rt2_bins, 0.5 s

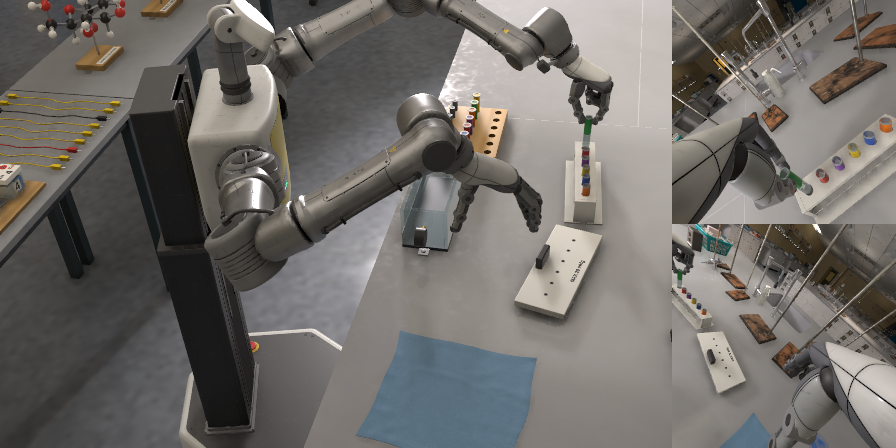R 521 -499 303, 0 0 -100, 100 0 0, 104, tips 9 -10 133, 25 112 135, 7 113 135, -11 113 131. L 826 46 139, 0 0 -100, -96 30 0, 3, tips 16 -37 134, 17 -63 135, 7 -49 68, -11 -47 60. Base. Camera 331 -1611 1184, -5 79 -61, 100 -1 -9

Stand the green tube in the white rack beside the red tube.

0 128 128 128 128 128 128 0 128 128 128 128 128 128 128 128 128 128 128 128 128 128 120 128 128 128 255 128 128 128 128 128 128 128 128 128 128 128 128 128 128 128
